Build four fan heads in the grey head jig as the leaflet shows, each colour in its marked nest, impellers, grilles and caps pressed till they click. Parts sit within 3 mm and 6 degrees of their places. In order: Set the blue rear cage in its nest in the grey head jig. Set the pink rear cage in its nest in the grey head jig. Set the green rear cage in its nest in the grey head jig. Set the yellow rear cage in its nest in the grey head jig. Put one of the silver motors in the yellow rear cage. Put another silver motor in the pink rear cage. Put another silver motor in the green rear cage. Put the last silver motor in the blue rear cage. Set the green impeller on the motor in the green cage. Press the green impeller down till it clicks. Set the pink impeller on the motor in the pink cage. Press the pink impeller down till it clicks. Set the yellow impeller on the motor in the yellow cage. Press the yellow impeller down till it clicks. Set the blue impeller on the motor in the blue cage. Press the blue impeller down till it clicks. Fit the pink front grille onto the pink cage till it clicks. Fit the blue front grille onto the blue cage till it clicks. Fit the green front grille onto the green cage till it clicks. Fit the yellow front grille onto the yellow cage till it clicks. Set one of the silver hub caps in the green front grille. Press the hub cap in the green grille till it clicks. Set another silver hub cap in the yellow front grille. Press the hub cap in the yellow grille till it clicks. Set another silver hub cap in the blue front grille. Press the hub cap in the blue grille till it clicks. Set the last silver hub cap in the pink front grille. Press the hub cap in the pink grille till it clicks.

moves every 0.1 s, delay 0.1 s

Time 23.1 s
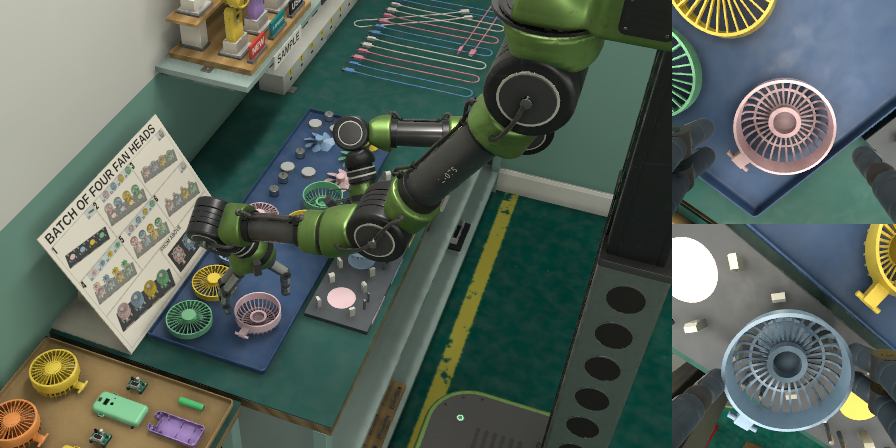C542 R516814585500600500463500593086t500450645i512553647m488554647e595744593 L463817542500600500595500532102t500560645i512441646m488441646e521731507

R500515499 L501524501
R500514499 L501516500
R501513499
R501513499
R502512500
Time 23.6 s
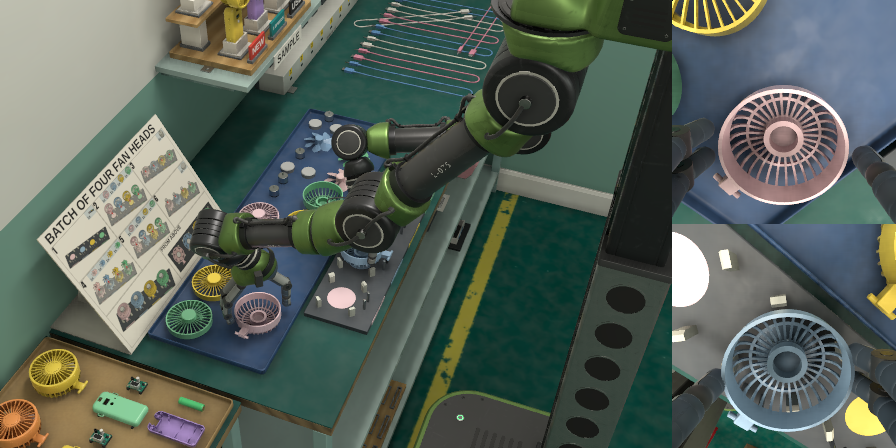C542 R516820585500600500463500593086t500450645i512553647m488554647e594744593 L462824543500600500595500532102t500560645i512441646m488441646e518728509

R501509500
hold
hold
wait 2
R501500500t500506500i500495500m500495500 Lt500495500i500506500m500506500
Rt500501500i500500501m500500501
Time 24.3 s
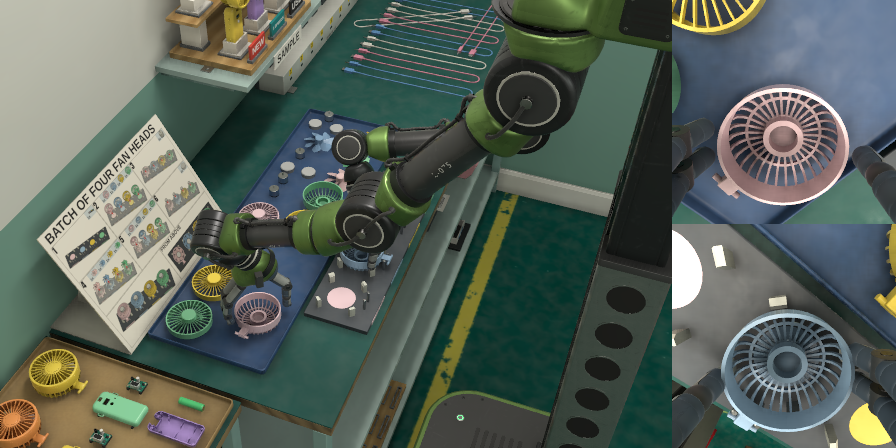C542 R516822585500600500463500593086t500450645i512553647m488553646e593744593 L463824543500600500595500532102t500560645i512441646m488441646e518728509

Rt500499500i500502500m500501500 Lt500495500i500506500m500506500
R501499500t500497500i500503500m500503500 Lt500495500i500506500m500506500
Rt500496500i500503500m500503500 Lt500495500i500506500m500506500
R501496500t500491500i500506500m500506500 Lt500499500i500506500m500501500
R501488500i500504500m500503500 Lt500495501i500503501m500503501
R501478500t500495500i500501500 Lt500490501i500506501m500507501
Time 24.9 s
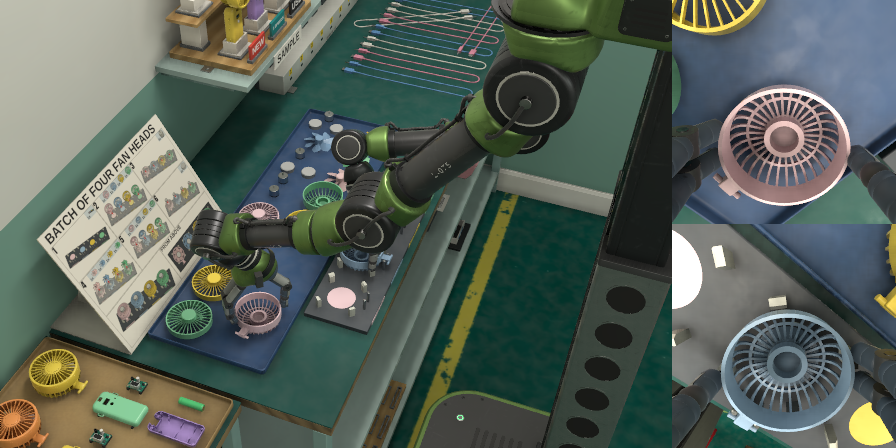C542 R516822585500600500463500593099t500442645i512559647m488559647e593744593 L462824543500600500595500532089t500555645i512449646m488448646e518728509

R501464500500501500500t500499500 L502493500t500486501i500509501m500510501
R499456504500504500500 L503487500500498500500i500510500m500510500
R493459518500517500500 L511481503500489500500t500488500
R486470534501531500500 L520479506500478500500
R480483547500543500500 L531480509500467500500
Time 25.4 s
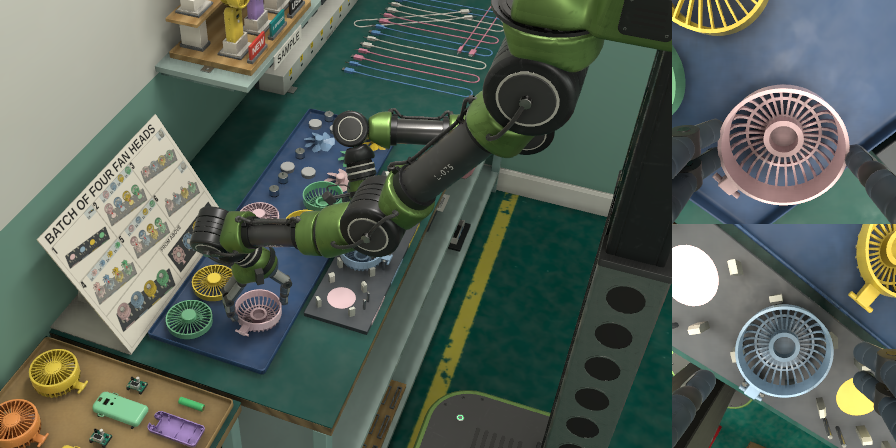C542 R515808587500600500471500596102t500440645i512559647m488559647e596744594 L464820543500600500593500537087t500553646i512449647m488449647e524732507

R477492552500549500500 L539481512500459500500
R476497555500551500500 L544484513500454500500
R476500555500552500500 L546486514501451500500
R476502556501552500500 L547491514501450500500
R476506556501552501500 L547494514501449500500
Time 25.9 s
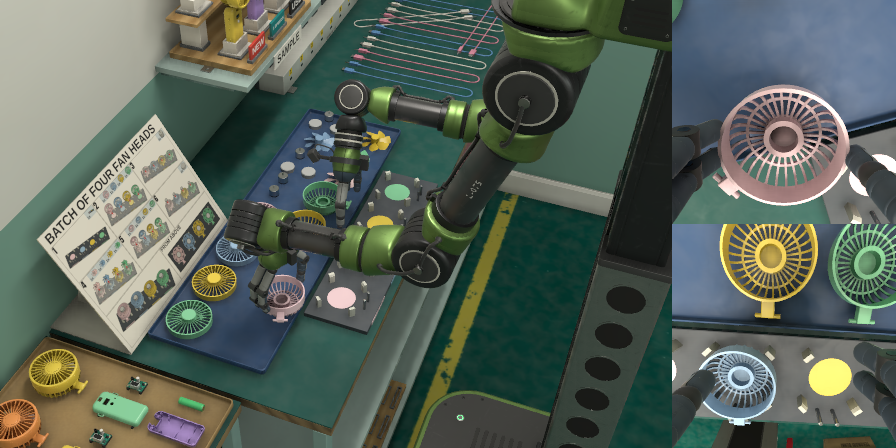C542 R506806607501600499535500594102t500440645i512559647m488559647e593744597 L478814548499600499559502581087t500553645i512449647m488449647e548742498

R475512556501552501500 L547497514501450500500
R476519554501550501500 L546499514502450501500
R479522547501544501500 L546500514502450501500
R484522537501535501500 L545500513501451501500
R490516523501522501500 L539500512501458500500
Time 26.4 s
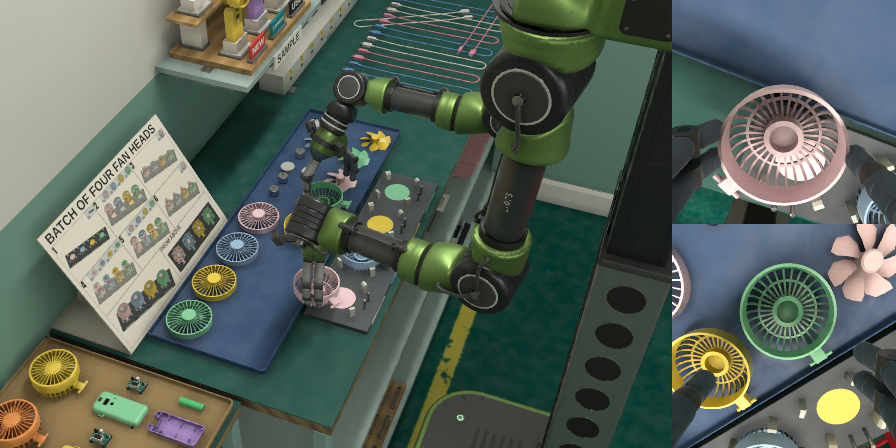C542 R496812628501600499585500553102t500440645i512559647m488559647e588742601 L496813553500600498496502600087t500553645i512449647m488449647e569745488

R495509512 L530499509502467501500
L519499506502479501500
L510499503
hold
hold
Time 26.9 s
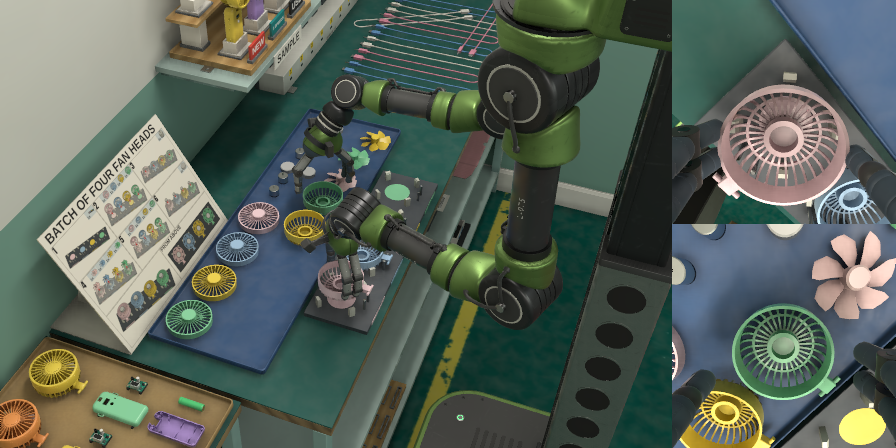C542 R494815632500600500591500541102t500440645i512559647m488559647e587742602 L505813556499600499461500592087t500553645i512449647m488449647e575744483

hold
hold
R500511499 L501508500
R500521498 L501516501500500499500
R500527498500501500500 L501520501
